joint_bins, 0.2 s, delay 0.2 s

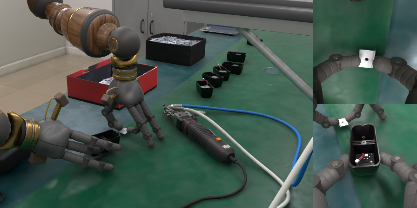R joints 29 4 51 69 -72 -2, 667 -76 41, 28 85 -44, 95 -31 0, 34, tips 0 -27 144, 23 78 145, 0 25 146, -23 78 145. L joints 43 -15 42 -10 -84 13, 662 62 8, 2 -2 -100, -100 -2 -2, 15, tips 0 19 129, 23 -90 139, 0 -13 130, -23 -92 138. Torso joints 771. Camera 1151 -625 447, -46 80 -39, 86 51 3

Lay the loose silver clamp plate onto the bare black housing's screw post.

128 128 128 128 128 128 38 128 128 128 128 128 128 128 128 128 128 128 128 128 128 133 128 123 139 0 128 128 128 128 129 128 128 128 128 128 128 128 128
